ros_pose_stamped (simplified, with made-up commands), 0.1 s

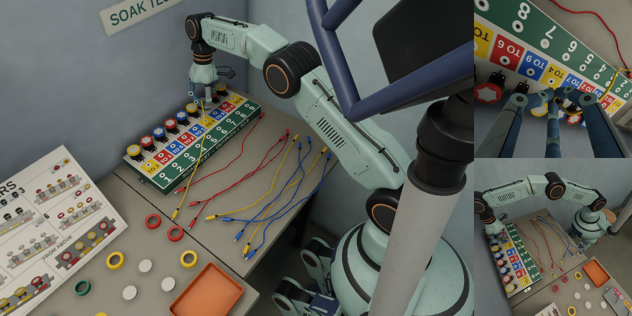R 621 -64 104, -8 18 -98, -1 98 18, 4, tips 0 -8 145, 11 6 146, -9 6 145. Base. Camera -1 489 781, 43 -49 -76, -77 -64 -3
pose: {position: {x: 0.6206, y: -0.0637, z: 0.1042}, orientation: {x: 0.006, y: -0.995, z: -0.090, w: 0.038}}
gripper: {position: 0.0041}
thumb: {thumb_x: 0.0000, thumb_y: -0.0075, thumb_z: 0.1452}
index: {index_x: 0.0108, index_y: 0.0056, index_z: 0.1458}
middle: {middle_x: -0.0090, middle_y: 0.0055, middle_z: 0.1451}
base: {forward: 0.0000, left: 0.0000, turn_left: 0.000}

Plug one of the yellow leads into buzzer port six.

pose: {position: {x: 0.6206, y: -0.0595, z: 0.1016}, orientation: {x: 0.011, y: -0.987, z: -0.153, w: 0.040}}
gripper: {position: 0.0283}
thumb: {thumb_x: 0.0000, thumb_y: 0.0154, thumb_z: 0.1302}
index: {index_x: -0.0236, index_y: -0.0112, index_z: 0.1163}
middle: {middle_x: 0.0240, middle_y: -0.0095, middle_z: 0.1171}
base: {forward: 0.0001, left: 0.0000, turn_left: 0.000}
